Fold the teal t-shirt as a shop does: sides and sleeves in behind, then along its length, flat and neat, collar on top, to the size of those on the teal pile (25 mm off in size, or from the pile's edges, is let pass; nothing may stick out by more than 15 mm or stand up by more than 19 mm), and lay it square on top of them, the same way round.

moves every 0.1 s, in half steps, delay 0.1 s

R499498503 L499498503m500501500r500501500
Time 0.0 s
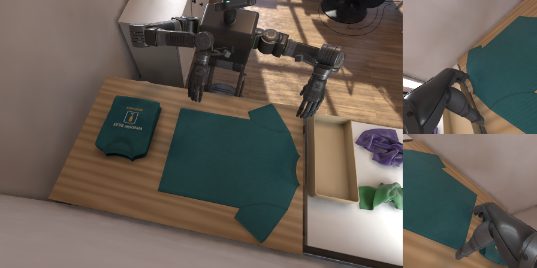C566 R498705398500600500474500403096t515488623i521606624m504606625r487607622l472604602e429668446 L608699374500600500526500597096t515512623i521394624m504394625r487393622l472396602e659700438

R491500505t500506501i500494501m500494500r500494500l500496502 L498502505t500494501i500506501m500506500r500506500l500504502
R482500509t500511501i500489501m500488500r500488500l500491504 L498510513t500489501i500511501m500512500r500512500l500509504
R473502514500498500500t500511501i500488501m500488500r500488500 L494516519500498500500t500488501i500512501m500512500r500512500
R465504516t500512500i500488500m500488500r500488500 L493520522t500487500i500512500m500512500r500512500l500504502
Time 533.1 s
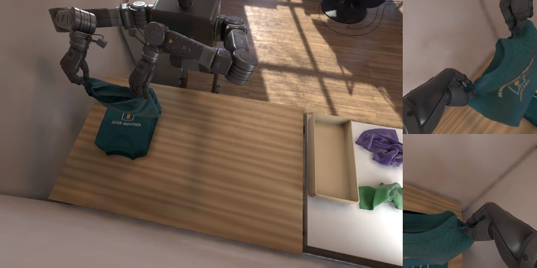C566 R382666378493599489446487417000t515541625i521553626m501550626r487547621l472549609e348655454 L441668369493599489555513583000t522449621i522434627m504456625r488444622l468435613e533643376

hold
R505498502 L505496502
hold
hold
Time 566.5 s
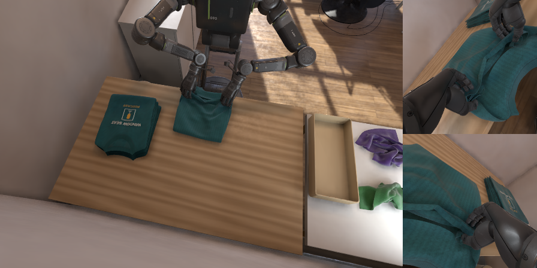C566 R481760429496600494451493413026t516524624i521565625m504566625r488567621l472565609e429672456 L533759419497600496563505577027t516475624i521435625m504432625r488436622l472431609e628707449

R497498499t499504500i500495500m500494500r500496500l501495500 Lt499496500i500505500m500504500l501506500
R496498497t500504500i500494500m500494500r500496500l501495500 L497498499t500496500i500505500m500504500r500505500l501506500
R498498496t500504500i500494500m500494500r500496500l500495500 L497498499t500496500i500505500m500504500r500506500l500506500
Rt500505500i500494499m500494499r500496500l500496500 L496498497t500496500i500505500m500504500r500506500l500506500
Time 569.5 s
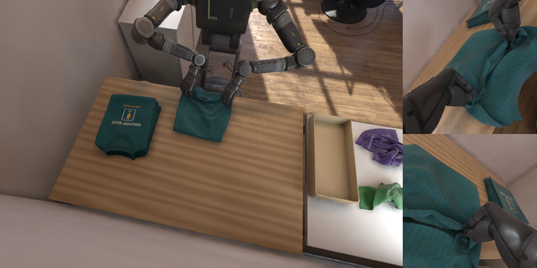C566 R481760427497600494451493413000t515536625i521550625m502550627r487547622l472549609e428672457 L531759417497600496563505577000t515458625i522451625m503450626r487453622l472451610e627706448

R498474501 L500476500
R498470501 L501472502498498501500
R500466500 L502468499
R500466500498500501500 L502466499499498503500
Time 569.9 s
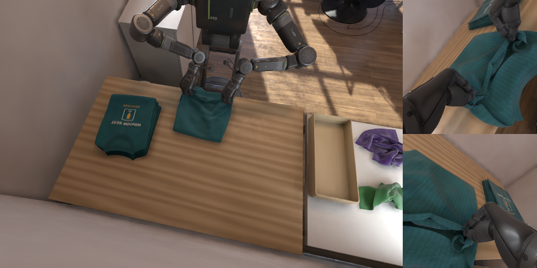C566 R481754427497600494451493413000t515536625i521550625m502550627r487547622l472549609e427667457 L531753416496600495562506578000t515458625i522451625m503450626r487453622l472451610e628704447

R497466499 L502466499499498503500
R497466499 L502466499498498501500
R500468500 L500468500498498501500
R500470500 L500470500
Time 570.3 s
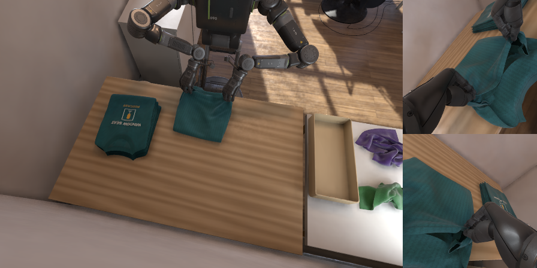C566 R480747426496600493451492413000t515536625i521550625m502550627r487547622l472549609e426664458 L532747416495600494561508579000t515458625i522451625m503450626r487453622l472451610e628702446

R498474501 L500474500498498501500
R498478501498500501500 L498478501
R498488501 L498488501
hold
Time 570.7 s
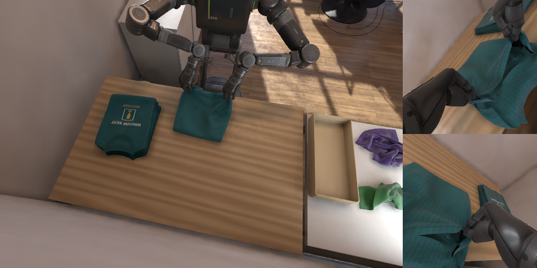C566 R480743426496600493451491413000t515536625i521550625m502550627r487547622l472549609e425660459 L532743416495600493560509579000t515458625i522451625m503450626r487453622l472451610e628700446

hold
hold
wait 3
R497484499500498500500 L501486497
R495472496500496500500 L501472493
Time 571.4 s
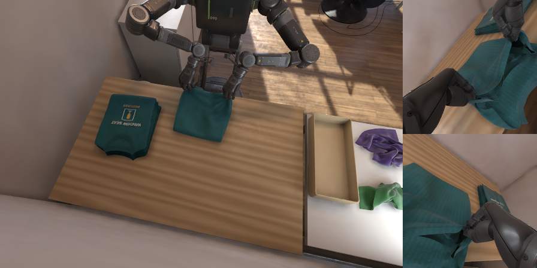C566 R480743426496600493451492413000t515536625i521550625m502550627r487547622l472549609e425660459 L532743415495600493561509579000t515458625i522451625m503450626r487453622l472451610e628700445

R494462492500494500500 L502462490500498500500
R492460489500494500500 L501458488
R492454484500494500500 L501454484500498500500
R491452482500494500500 L500454479500498500500
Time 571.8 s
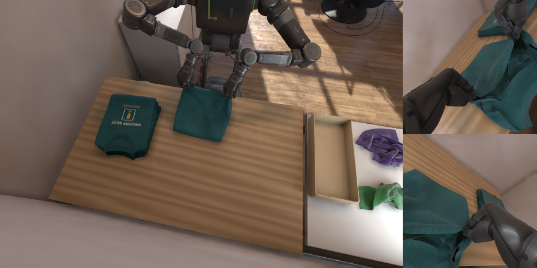C566 R479735423496600492455491411000t515536625i521550625m502550627r487547622l472549609e423655462 L532735413495600493560509580000t515458625i522451625m503450626r487453622l472451610e628697444

R491452478500492500500 L500452475500496500500e494470485
R487452475500490500500 L499452473
R487452471502490499500 L498452470499496498500
R486454469502488499500 L498454467501496497500
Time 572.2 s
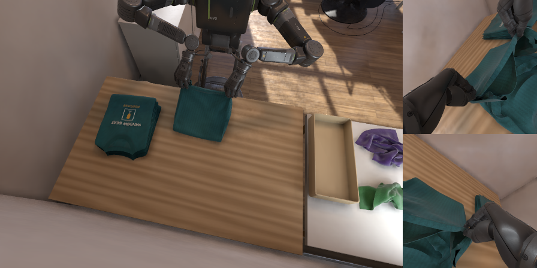C566 R476725418496600493461492408000t515536625i521550625m502550627r487547622l472549609e419649467 L532725407495600493558508581000t515458625i522451625m503450626r487453622l472451610e627691441

R487458466502486499500 L499456464502496499500
R485458463502486499500 L497458461502496499500
R486462465502486499500 L497462461504494498500
R486466465502488499500 L497466461
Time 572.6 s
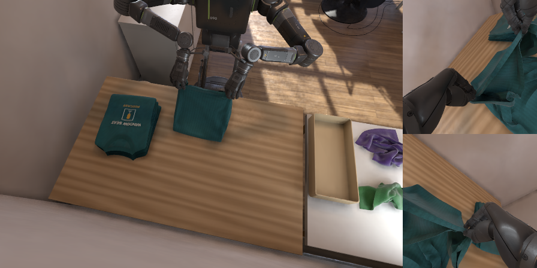C566 R473716410498600494470494405000t515536625i521550625m502550627r487547622l472549609e415645472 L532716398496600495555506583000t515458625i522451625m503450626r487453622l472451610e624687437

R488470464502488499500e499488507 L496470463501496497500
R488474465502490499500 L497474465501496497500
R489478470502492499500 L498478467502496499500
R491484475502492499500 L499484473
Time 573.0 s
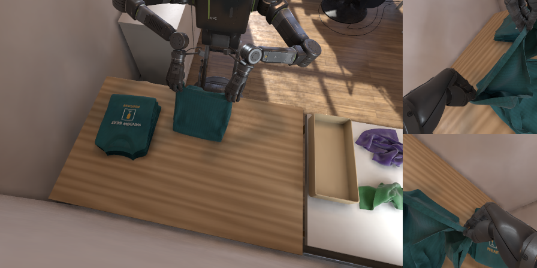C566 R471710402499600496478496403000t515536625i521550625m502550627r487547622l472549609e415643474 L531710390498600497553504585000t515458625i522451625m503450626r487453622l472451610e619683434

R495490487 L500490487
hold
hold
hold
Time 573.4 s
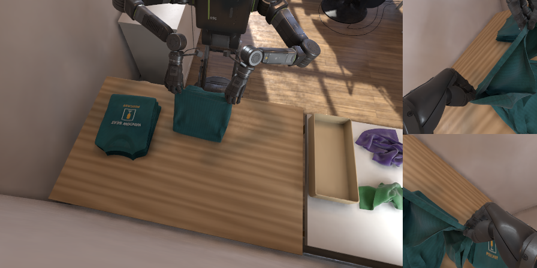C566 R470709399499600497481497402000t515536625i521550625m502550627r487547622l472549609e415643474 L531709387498600497552503585000t515458625i522451625m503450626r487453622l472451610e617682433

L501498502
hold
L502498499
hold
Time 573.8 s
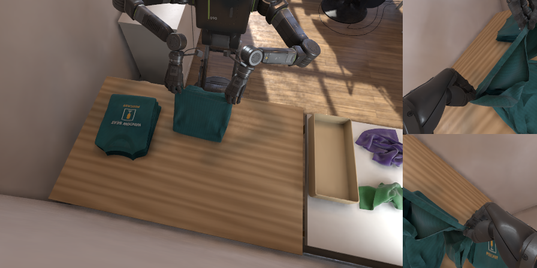C566 R470709399499600497480497402000t515536625i521550626m502550627r487547622l472549609e415643474 L531709387498600497552503585000t515458625i522451625m503450626r487453622l472451610e617682433

hold
hold
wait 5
B506500500
B515500500
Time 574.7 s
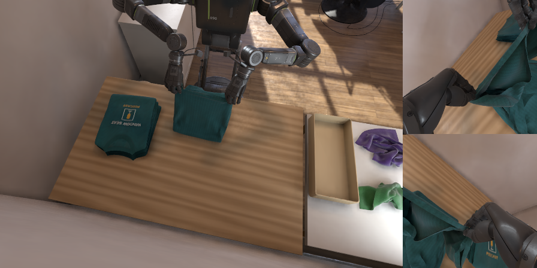C566 R470709399499600497480497402000t515536625i521550626m502550627r487547622l472549609e415643474 L531709387498600497552504585000t515458625i522451625m503450626r487453622l472451610e617682433

B526500500
B536500500
B545500499
B551500499
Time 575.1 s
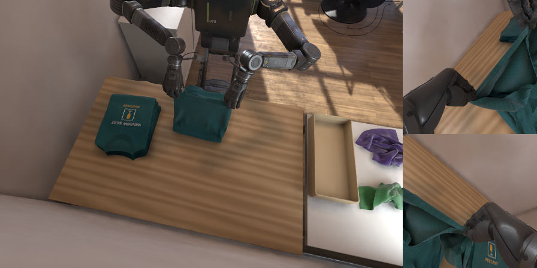C566 R468708390499600496480496402000t515536625i521550626m502550627r487547622l472549609e413643464 L529709378498600497552504585000t515458625i522451625m503450626r487453622l472451610e615682423

B555500500
B557500500
B556500500
B554500499
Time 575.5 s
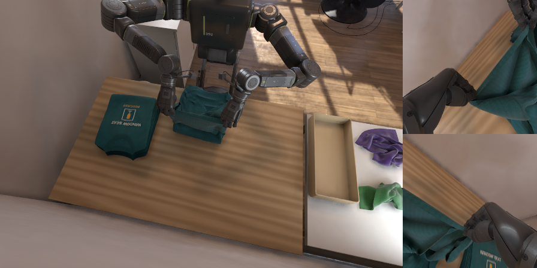C566 R463709366499600497480497402000t515536625i521550626m502550627r487547622l472549609e408643441 L524709354498600497552503585000t515458625i522451625m503450626r487453622l472451610e611682400

B549500499
B542500499
B533500500
L502494508 B524500500
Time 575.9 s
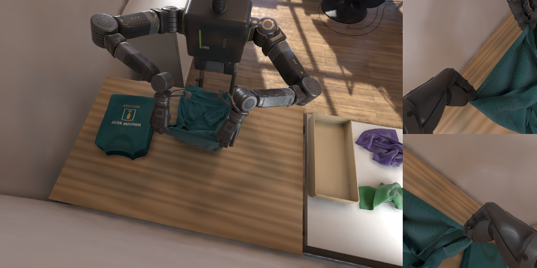C566 R458709343499600497480497402000t515536625i521550626m502550627r487547622l472549609e403642417 L519709331498600497553503585000t515458625i522451625m503450626r487453622l472451610e606682376

B513500500
hold
hold
hold
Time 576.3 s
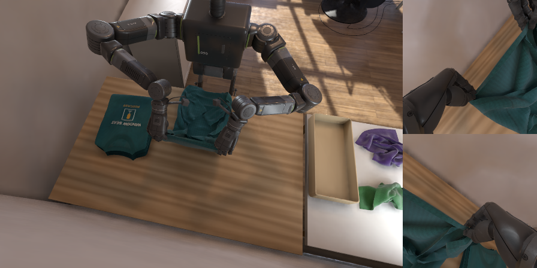C566 R457709339499600497480497402000t515536625i521550626m502550627r487547622l472549609e402642414 L518709326498600497553503585000t515458625i522451625m503450626r487453622l472451610e606682372

hold
hold
hold
hold
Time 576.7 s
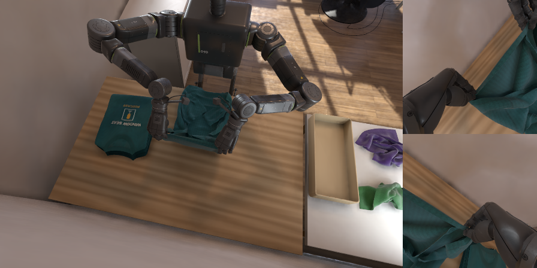C566 R458709339499600497480497402000t515536625i521550626m502550627r487547622l472549609e403643414 L519709327498600497553504585000t515458625i522451625m503450626r487453622l472451610e605682372

hold
R500496504 L500496504
hold
hold
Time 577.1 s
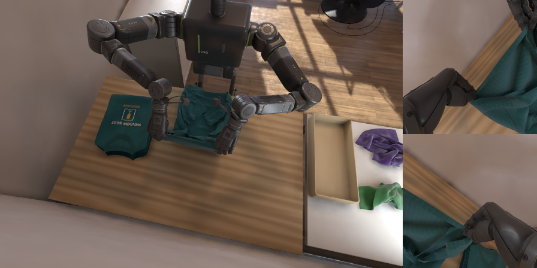C566 R458709339499600497480497402000t515536625i521550626m502550627r487547622l472549609e402643414 L518709327498600497553504585000t515458625i522451625m503450626r487453622l472451610e605682372

hold
hold
L501498502
hold
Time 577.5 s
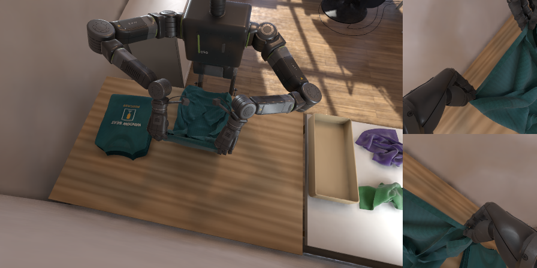C566 R458709339499600497480497402000t515536625i521550626m502550627r487547622l472549609e403643414 L518709326498600497553503585000t515458625i522451625m503450626r487453622l472451610e605682372

hold
hold
hold
hold
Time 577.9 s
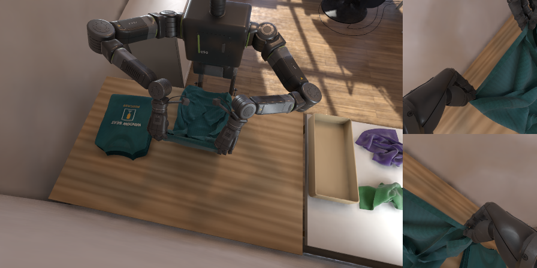C566 R458709339499600497480497402000t515536625i521550626m502550627r487547622l472549609e403643414 L518709326498600497553504585000t515458625i522451625m503450626r487453622l472451610e605682372

hold
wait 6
R497502490502498499500 L498500492502500499500
R495504478502496499500 L496504480502498499500
R494508467504494500500 L494508467504496498500
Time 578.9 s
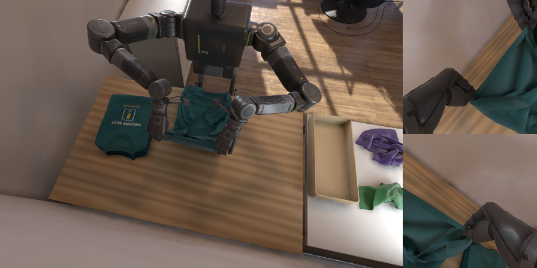C566 R457710338500600498481498402000t515536625i521550626m502550627r487547622l472549609e403644413 L518709325498600498553503585000t515458625i522451625m503450626r487453622l472451610e604683372

R493508461504494500500 L493510461504496498500
R491510457504494500500 L491510457503496496500
R489510454504492498500 L492510455504496495500
R489510454504492498500 L492510455505496497500
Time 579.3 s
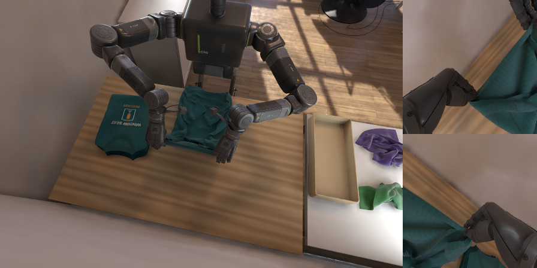C566 R456712330500600501485501401000t515536625i521550626m502550627r487547622l472549609e405646410 L517712317500600500550500586000t515458625i522450625m503450626r487453622l472451610e599683370

R489510454504492500500 L492510455504496498500
R492510455504492500500 L492510455503496496500
R492508459504494500500 L492508459503496496500
R491506466503494501500 L494506467502496499500
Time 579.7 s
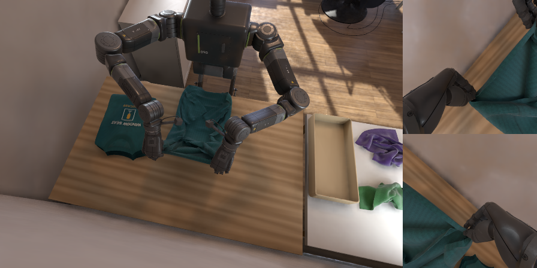C566 R454715319500600505491505401000t515536625i521550626m502550627r487547622l472549609e409650405 L515715307502600505548495588000t515458625i522450625m503450626r487453622l472451610e591682367

R493504474502496499500 L496504475502498499500
R496502488 L500502487
R499498498
hold
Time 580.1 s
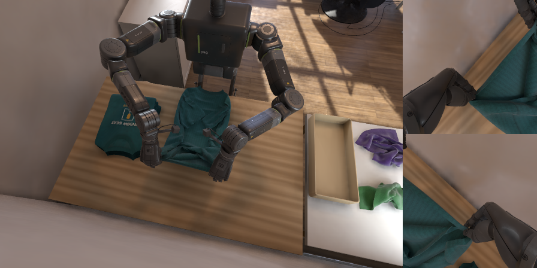C566 R452716313501600507494507400000t515536625i521550626m502550627r487547622l472549609e412653401 L514716301503600507546493588000t515458625i522450625m503450626r487453622l472451610e586682365

hold
hold
hold
hold
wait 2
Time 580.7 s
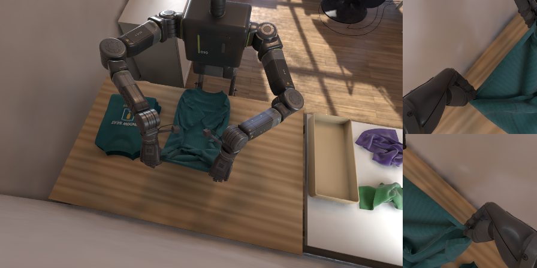C566 R452716313501600507494507400000t515536625i521550626m502550627r487547622l472549609e412653401 L514716301503600506546493588000t515458625i522450625m503450626r487453622l472451610e586682365

R501500502 L499500503
R501510502e498522496 L501510502e495524498
R499526503e493546495 L501526502e489552497
R499544503e490562494 L501544502e489570497
R498550501e491564491 L500550500e489574497
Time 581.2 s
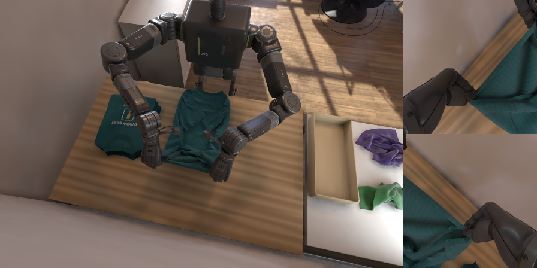C566 R453721313501600507494507400000t515536625i521550626m502550627r487547622l472549609e412657401 L514721301503600506546493588000t515458625i522450625m503450626r487453622l472451610e585688365

R498548501e491560491 L500546500e491568496
R499538503500498500500e492554493 L501538502e492558493
R501532502e492548493 L502534504e494552492
R501532502e494548492 L501534502e495550491
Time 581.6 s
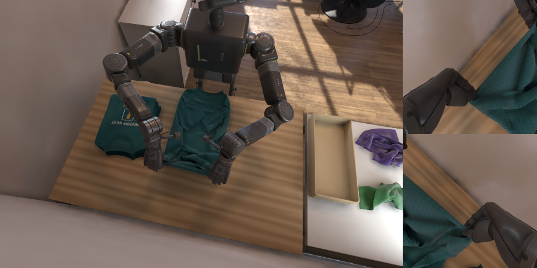C566 R452731313501600507494507400000t515536625i521550626m502550627r487547622l472549609e409670400 L514731301503600506546493588000t515458625i522450625m503450626r487453622l472451610e584702365

R501534502e494548492 L501534502502498499500e493552490
R499538503e491552491 L501536502e493556490
R498538501e491554491 L501538502500500500500e495560491
R501538502e490556489 L501538502e495560491
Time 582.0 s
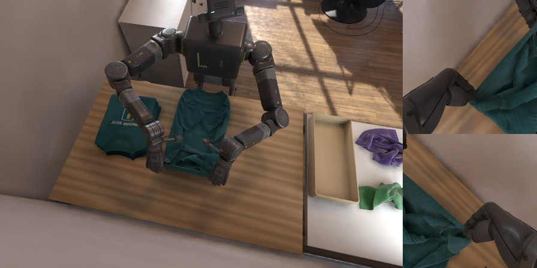C566 R452741313501600507494507400000t515536625i521550626m502550627r487547622l472549609e406683398 L513741301503600507546492589000t515458625i522450625m503450626r487453622l472451610e583717363

R500534504e490554489 L501536502e494558489
R500534504e488556490 L499534503e494560489
R499528503e488556490 L502526504e492560489
R501514502e491546491 L502514504497500499500e489552488
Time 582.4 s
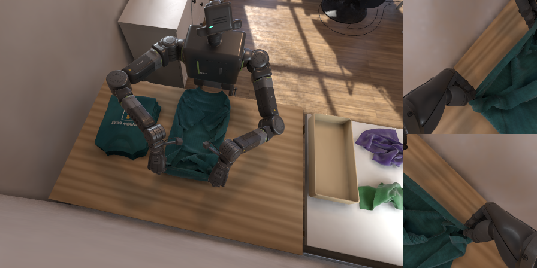C566 R452748313501600507494507400000t515536625i521550626m502550627r487547622l472549609e404692397 L513748301503600507546492589000t515458625i522450625m503450626r487453622l472451610e582727361

R500498504e495526496 L502500504e490528494
R500492504
L500494504
R502502504500500500500
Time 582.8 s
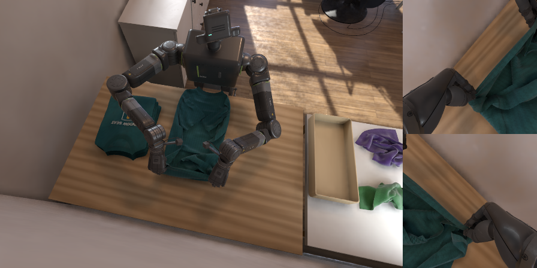C566 R452748313501600507494507400000t515536625i521550626m502550627r487547622l472549609e402698396 L514748301503600506546493589000t515458625i522450625m503450626r487453622l472451610e581734360

L500502500
R500502500
hold
hold
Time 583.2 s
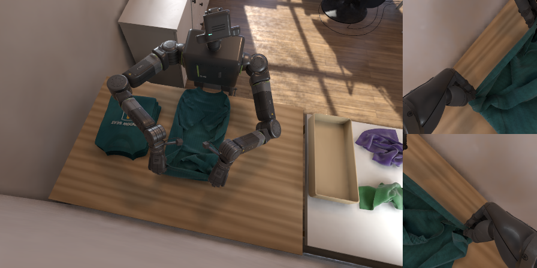C566 R452749313501600507494507400000t515536625i521550626m502550627r487547622l472549609e403698396 L513749301504600506546493589000t515458625i522450625m503450626r487453622l472451610e581734360

hold
R497500490 L499500489500498500500
R494502476 L497502477
R494504467503498501500 L496504466502496499500
R494506463 L495506460502496499500
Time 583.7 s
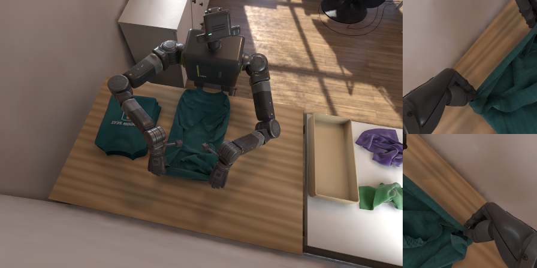C566 R452749311501600507494507400000t515536625i521550626m502550627r487547622l472549609e404699395 L513749299503600506545493589000t515458625i522450625m503450626r487453622l472451610e579733359

R491506457503498501500 L493508456502496499500
R490508455 L492508455502494499500
R490510451500498500500 L490510451502494499500
R491514448500496500500 L491512448502496499500
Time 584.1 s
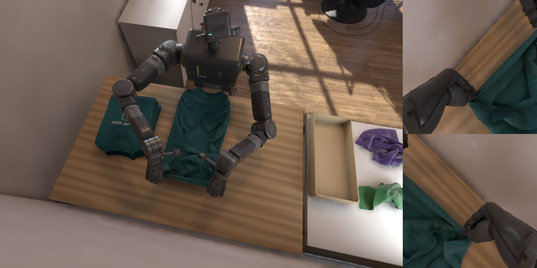C566 R450751301500600509496509401000t515536625i521550626m502550627r487547622l472549609e410700390 L511751289504600509542490590000t515458625i522450625m503450626r487453622l472451610e573729357

R489516449 L491514448500496500500
R490514451 L492514450496496502500
R491514453496500500500 L491516453494496501500
R493518456494500501500 L493516456494496501500
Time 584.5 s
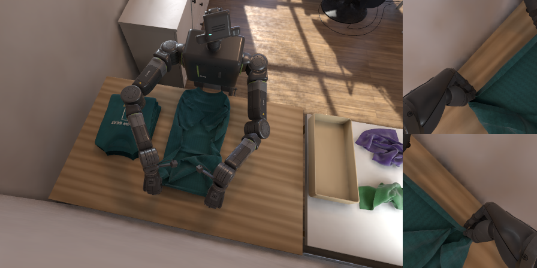C566 R447755288500600510497510401000t515536625i521550626m502550627r487547622l472549609e423704383 L509755276503600509539490592000t515458625i522450625m503450626r487453622l472451610e561723355

R491518462494500501500 L493516461494496501500
R491516466 L495518464
R492516472496500500500 L496516471496498502500
R495512478 L496512480496498502500
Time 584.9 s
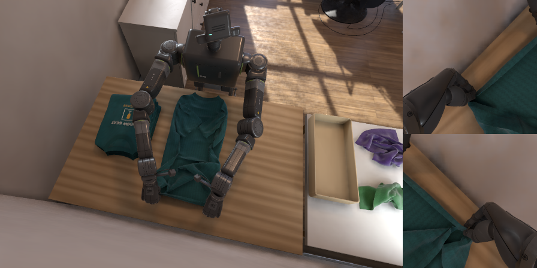C566 R446758281500600507498507400000t515536625i521550626m502550627r487547622l472549609e431706379 L507758268503600507537493592000t515458625i522450625m503450626r487453622l472451610e553718355

R497506490 L500506491
hold
hold
hold
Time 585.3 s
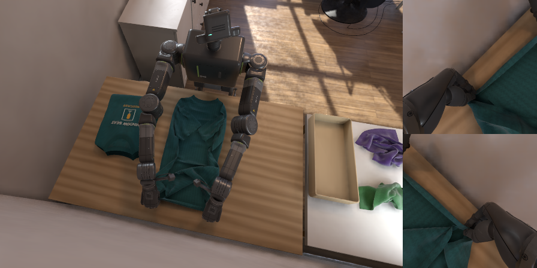C566 R445761277500600506498506400000t515536625i521550626m502550627r487547622l472549609e439708377 L506760264502600506537494593000t515458625i522450625m503450626r487453622l472451610e547713356

R500498504
hold
hold
hold
